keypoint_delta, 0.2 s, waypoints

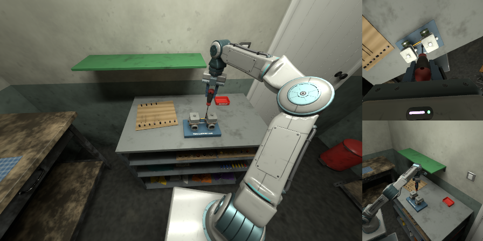R 163 383 565, -2 100 -5, 93 0 -36, 31. Camera 672, 0 72 69, 100 0 0

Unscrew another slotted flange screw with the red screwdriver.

R495502503513500472501500521
